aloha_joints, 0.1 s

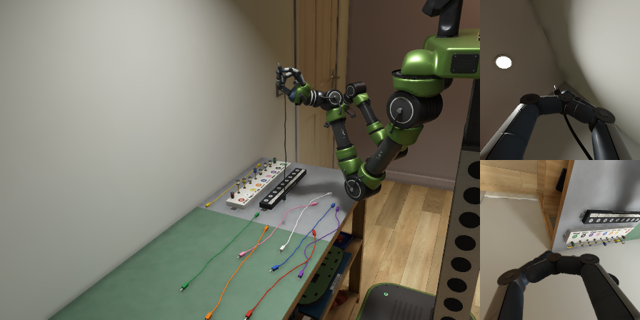R joints 30 17 124 0 -101 -120, 554 -402 1006, 50 36 -79, -29 93 24, 0, tips 0 -18 145, 12 -22 98, -12 20 147. L joints -28 22 133 -75 -70 38, 529 198 1391, 38 52 77, 71 37 -60, 0, tips 0 10 146, 12 21 97, -12 -10 144. Torso joints 561. Base. Camera -52 1424 1624, 50 -78 -39, -85 -52 -7
[-0.485, 0.380, 2.327, -1.311, -1.230, 0.670, 0.00, 0.000, 0.010, 0.146, 0.012, 0.021, 0.097, -0.012, -0.010, 0.144, 0.519, 0.303, 2.166, 0.000, -1.755, -2.092, 0.00, 0.000, -0.018, 0.145, 0.012, -0.022, 0.098, -0.012, 0.020, 0.147, 0.561, 0.000, 0.000, 0.000]

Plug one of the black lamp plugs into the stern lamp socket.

[-0.652, 0.265, 2.413, -1.429, -1.303, 0.509, 0.00, 0.000, 0.001, 0.142, 0.012, 0.021, 0.098, -0.012, 0.008, 0.135, 0.518, 0.303, 2.166, 0.000, -1.755, -2.092, 0.00, 0.000, -0.017, 0.145, 0.012, -0.022, 0.098, -0.012, 0.020, 0.147, 0.561, 0.000, 0.000, 0.000]
